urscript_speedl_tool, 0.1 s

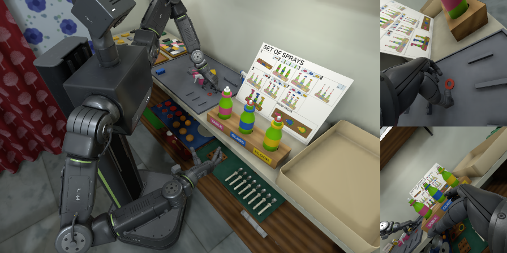R 31 638 511, 6 0 100, 100 0 -6, 81, tips 13 -10 103, 18 89 104, 3 90 105, -11 90 102, -24 88 86. L 79 726 977, -4 100 2, -86 -4 51, 24, tips 13 -14 91, 14 -65 92, 5 -37 63, -8 -34 56, -18 -33 50. Base. Camera 1569, -3 71 70, 100 4 0

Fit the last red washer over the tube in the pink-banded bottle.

speedl(in_tool([0.000, 0.000, 0.000, 0.00, 0.00, 0.00]), a=5) # right
rq_move(0) # right
set_thumb([0.000, 0.000, 0.000]) # right
set_index([0.000, 0.000, 0.000]) # right
set_middle([0.000, 0.000, 0.000]) # right
set_ring([0.000, 0.000, 0.000]) # right
set_little([0.000, 0.000, 0.000]) # right
speedl(in_tool([0.003, 0.004, 0.029, 0.00, 0.00, 0.00]), a=5) # left
rq_move(178) # left
set_thumb([0.000, 0.000, 0.000]) # left
set_index([0.000, 0.000, 0.000]) # left
set_middle([0.000, 0.000, 0.000]) # left
set_ring([0.000, 0.000, 0.000]) # left
set_little([0.000, 0.000, 0.000]) # left
set_base([0.000, 0.000, 0.00])
